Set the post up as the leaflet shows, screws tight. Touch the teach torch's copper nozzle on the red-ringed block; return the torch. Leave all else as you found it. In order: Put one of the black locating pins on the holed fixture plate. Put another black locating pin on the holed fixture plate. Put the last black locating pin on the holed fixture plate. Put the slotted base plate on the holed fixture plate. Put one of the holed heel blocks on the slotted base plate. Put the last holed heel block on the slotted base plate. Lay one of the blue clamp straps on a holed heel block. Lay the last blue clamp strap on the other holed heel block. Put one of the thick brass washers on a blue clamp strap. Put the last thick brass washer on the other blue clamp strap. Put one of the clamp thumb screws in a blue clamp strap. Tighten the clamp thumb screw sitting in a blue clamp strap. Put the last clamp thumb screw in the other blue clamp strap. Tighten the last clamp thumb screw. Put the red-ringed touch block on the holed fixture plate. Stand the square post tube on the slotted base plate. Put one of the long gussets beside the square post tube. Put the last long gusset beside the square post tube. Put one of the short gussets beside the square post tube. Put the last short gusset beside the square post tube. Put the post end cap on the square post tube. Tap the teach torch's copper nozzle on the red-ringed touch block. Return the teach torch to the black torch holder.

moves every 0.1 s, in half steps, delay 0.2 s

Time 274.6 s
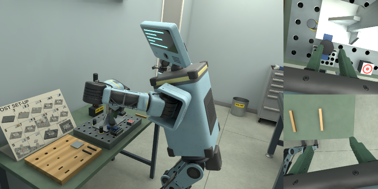C521 R546631652487599504533500594079e628591653 L463653532476596514548500588039e453580452

L470512399493500489500e536514390
L445512416493500489507e535514408
L421512441493500489500e526510443
L404510464493500491506
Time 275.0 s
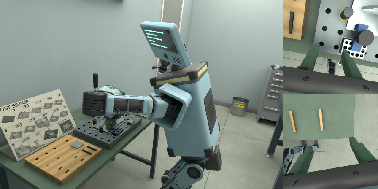C521 R546631652487599504533500594079e628591653 L459655510483598510548499588054e460583429

L398508478493500493500
L398514480493500491507
L393508483495500491500
L401516484495500491505
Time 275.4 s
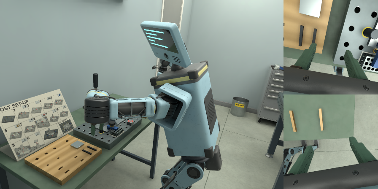C521 R546631652488599504533500594079e628591653 L438657501491599505548500588067e461584427

L413536486493500491500e480510542
L435552489495500493500
L469560494497500495500
L494550497
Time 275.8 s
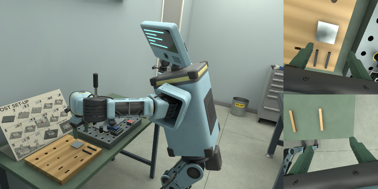C521 R546631652488599504533500594079e628591653 L417665497500600501548499588073e457588435

L502526500
hold
hold
L502506500
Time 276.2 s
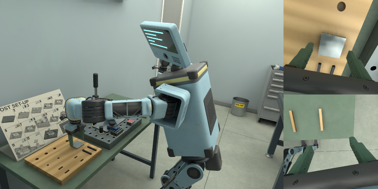C521 R546631652487599504533500594079e628591653 L416672497500600501548499588073e456591437

L500512500
L500520502498500502500
L500524502
L502522500
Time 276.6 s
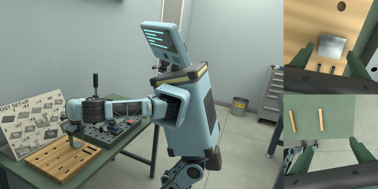C521 R546631652487599504533500594079e628591653 L416674497500600500548500588073e455592438

L500518500
hold
hold
L500500500500500500460
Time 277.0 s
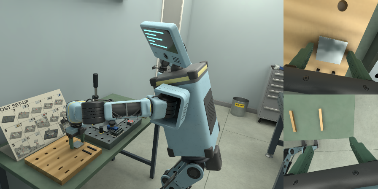C521 R546631652487599504533500594079e628591653 L416678497499600500548501588073e455594439

L500500500500500500460
L500500500500500500460
L500500500500500500490
L500500500500500500490
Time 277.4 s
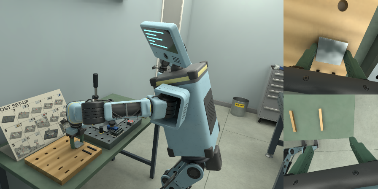C521 R546631652487599504533500594079e628591653 L416678497499600500548501588055e455594439

L500500500500500500490
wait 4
L500490500
L500480500e500484498
L500470500
L504464503
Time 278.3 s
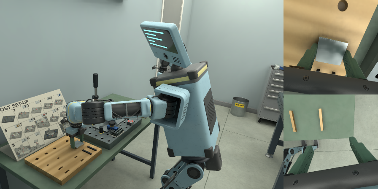C521 R546631652487599504533500594079e628591653 L416676497499600500547501588055e455592438

L510456516
L520452533
L533444553
L541436566
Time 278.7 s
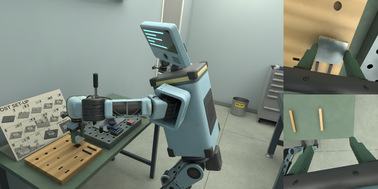C521 R546631652487599504533500594079e628591653 L419665502499600500547501588055e455588438

L544432573e492462541
L544432573e494460546
L546432575e495462550
L546434575
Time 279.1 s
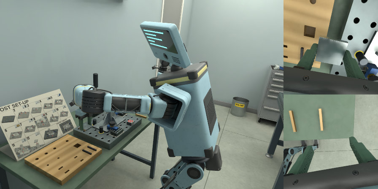C521 R546631652487599504533500594079e628591653 L427652516499600500548501588055e454581447

L546434575
L546432575
L544434573e506460557
L544434573
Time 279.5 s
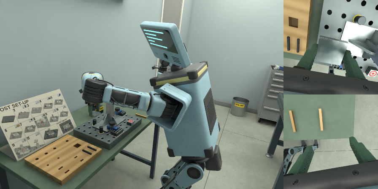C521 R546631652488599504533500594079e628591653 L437638533499600500548501588055e453574459

L546434573
L546436575
L548446577
L548466575e520478573
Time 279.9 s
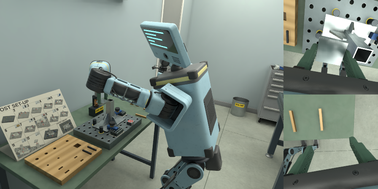C521 R546631652488599504533500594079e628591653 L448622552500600500548501588055e455566474

L533504555e513494550
L516536529502500500500e501514522
L505536509e495518507
Le498506500
